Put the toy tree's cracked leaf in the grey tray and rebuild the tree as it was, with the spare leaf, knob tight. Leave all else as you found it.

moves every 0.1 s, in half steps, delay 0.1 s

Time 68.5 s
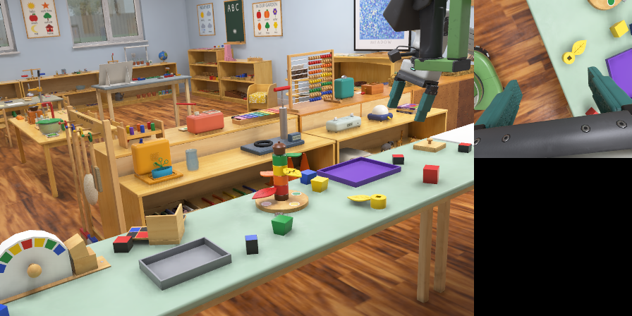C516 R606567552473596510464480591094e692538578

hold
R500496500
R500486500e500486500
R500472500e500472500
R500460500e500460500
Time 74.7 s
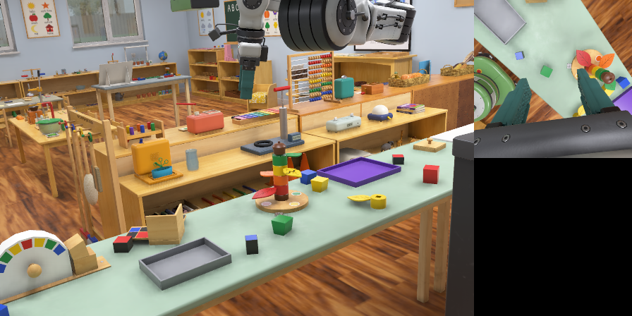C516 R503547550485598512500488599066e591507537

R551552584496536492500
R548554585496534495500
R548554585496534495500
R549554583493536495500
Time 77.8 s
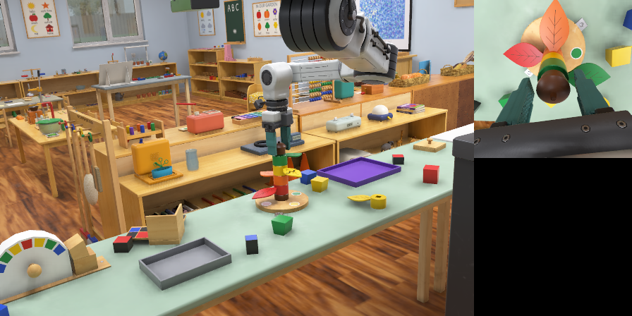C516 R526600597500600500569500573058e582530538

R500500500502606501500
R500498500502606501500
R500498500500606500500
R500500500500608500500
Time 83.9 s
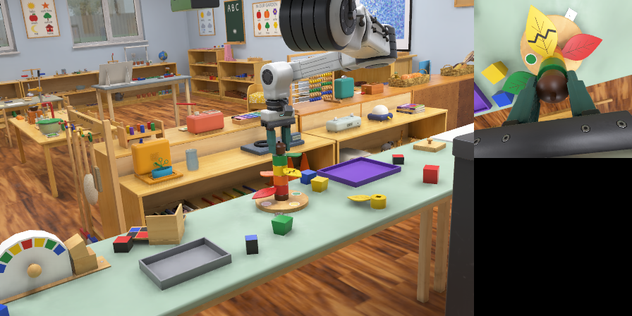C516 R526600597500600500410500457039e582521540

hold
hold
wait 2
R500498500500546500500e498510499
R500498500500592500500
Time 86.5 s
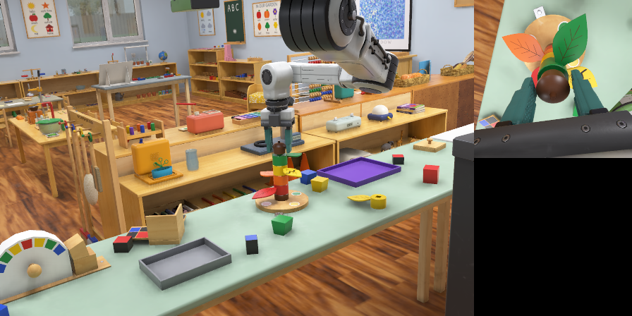C516 R526600597500600500590500456050e581536536

R500500500500616500500
R500498500500616500500
R500500500500616500500
R500500500500616500500e488530489
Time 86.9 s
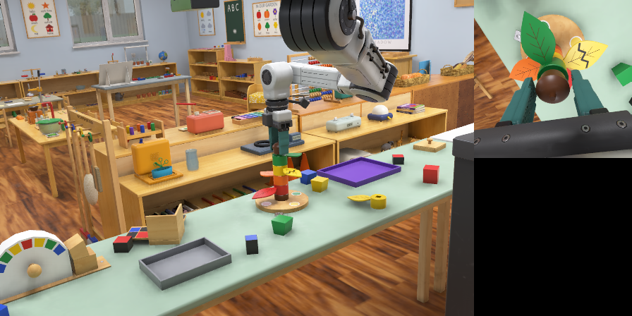C516 R526600597500600500528500404050e580541534

R500500500500616500500
R500498500500610500500
R500498500500570500500
R498500499500528500500
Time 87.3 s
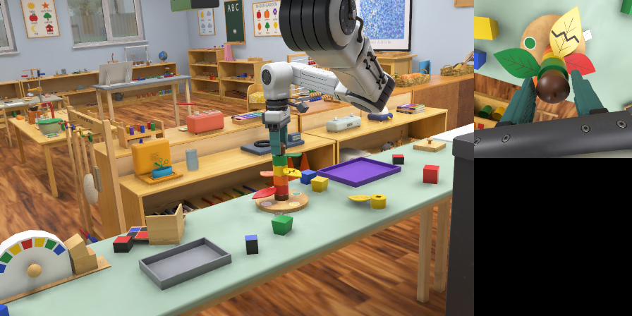C516 R526600597500600500449500414050e577546532

hold
R500498500500500500460
R500498500500498500460
R500500500500498500460
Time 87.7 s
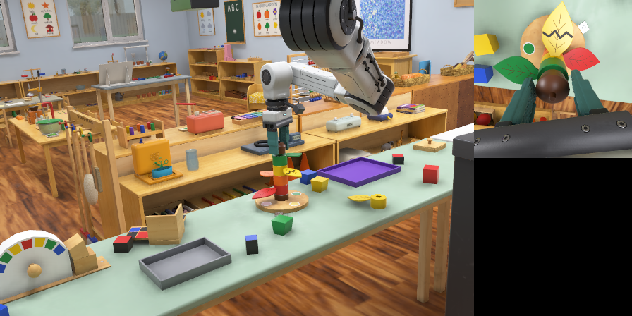C516 R526600597500600500439500421050e577547532

hold
hold
R501498498500500500460
R501498498500500500490
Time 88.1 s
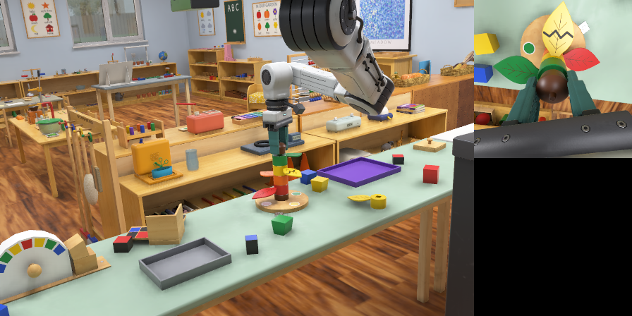C516 R526600597500600500439500421040e577547532

R501498498500500500490
R501498498500494500490
R501498498500458500500
R501498498500418500500
R501498498500396500500
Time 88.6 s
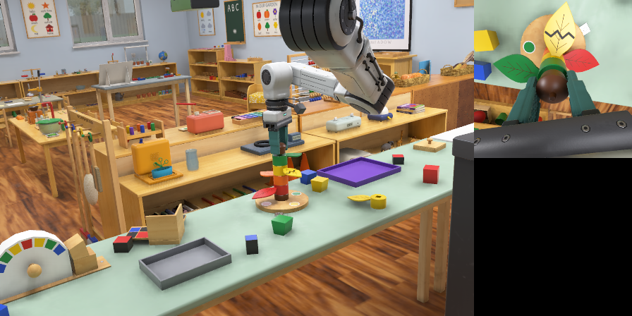C516 R526600597500600500448500414039e577546532

R501498498500390500500
R501498498500390500500
R501498498500390500500
R501498498501392498500
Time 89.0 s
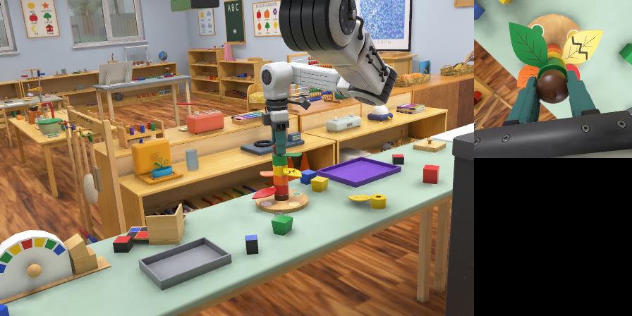C516 R526600597500600500522500402039e579541534

R500498500501392498500
R500498500501390498500e504484505
R500498500500390500500
R500498500500392500500
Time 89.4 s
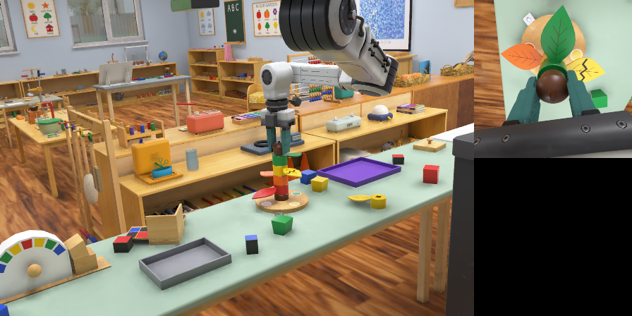C516 R526600597500600500584500446039e581537535

R500498500500392500500
R500498500500390500500
R500498500501390498500
R500498500501392498500
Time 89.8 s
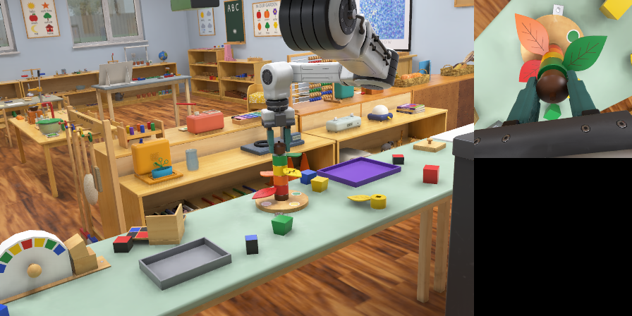C516 R526600597500600500598500520039e582533537

R500498500501392498500e501488506
R500498500501390498500
R500498500501390498500
R500498500501392498500
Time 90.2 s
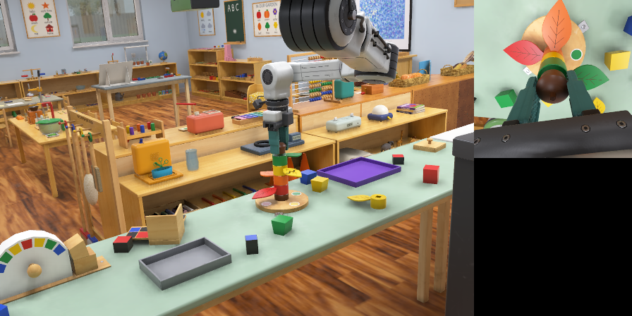C516 R526600597500600500555501583039e582530538

R498498499501392498500
R498498499501390498500
R498498499501390498500e500490503
R498498499500390500500
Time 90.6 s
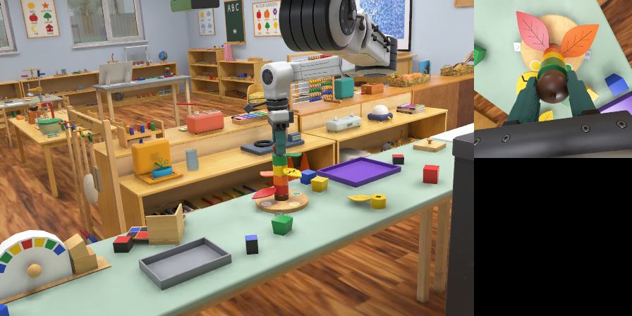C516 R526600597500600500481500598039e583526539

R498498499500392500500
R498498499500392500500
R498498499500390500500
R500498497500390500500
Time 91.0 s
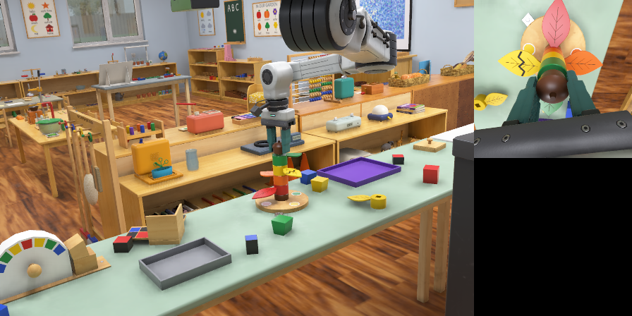C516 R526599597500600500418500557039e582524540

R500498497500392500500
R500498497500392500500e499498502
R500498497500398500500
R500498497500434500500
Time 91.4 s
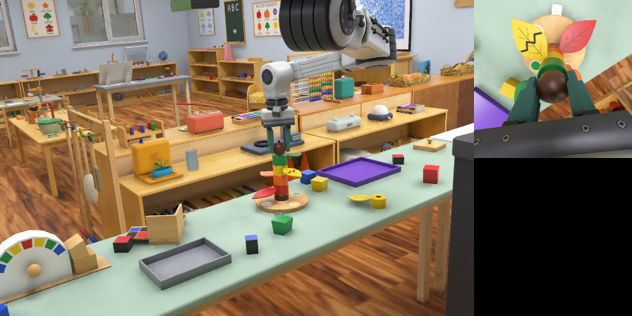C516 R526599597500600500402500483039e582522540

R500498497500472500511
hold
hold
hold
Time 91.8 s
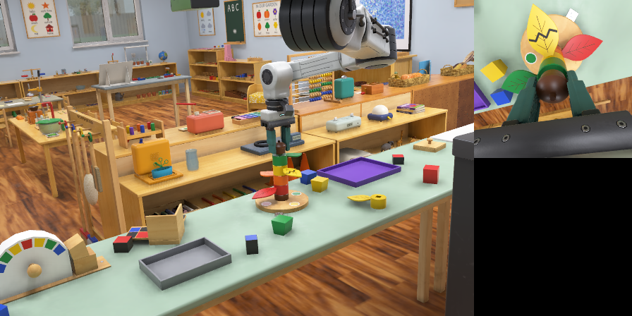C516 R526599597500600500411500454044e582521540

hold
hold
R500500500500544500500
R500500500500588500500
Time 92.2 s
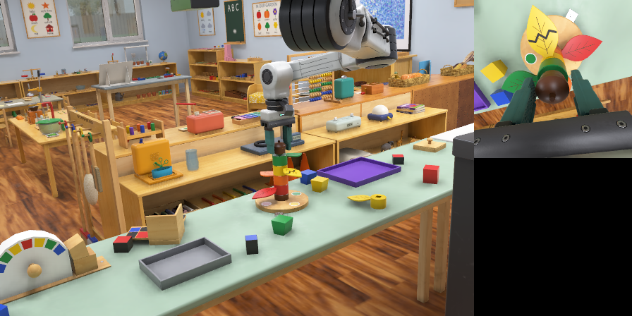C516 R526599597500600500410500457050e583521540

R500500500500608500500
R500500500500608500500
R500500500500608500500e501514496
R500498500500610500500
